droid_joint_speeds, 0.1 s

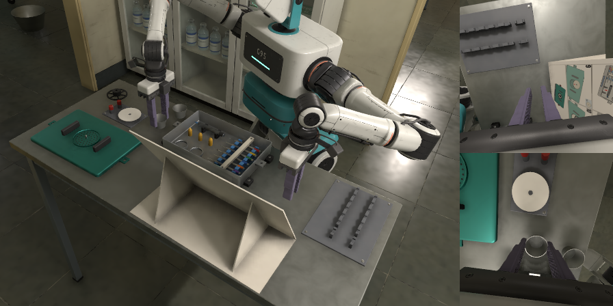R joints 122 26 -126 99 -62 68 -56, 462 -133 880, 0 0 -100, -91 -40 0, 49. L joints 143 85 -122 115 -77 107 -36, 340 420 962, 0 0 -100, 91 40 0, 23. Torso joints 277. Base. Camera 893 914 1714, -43 -61 -66, -84 54 5

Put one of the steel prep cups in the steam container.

[0.07, 0.02, 0.05, -0.01, 0.06, 0.09, -0.03, 0.70, 0.00, 0.01, 0.00, 0.00, 0.00, 0.00, 0.00, 0.82, 0.001, 0.000, 0.000, 0.00]
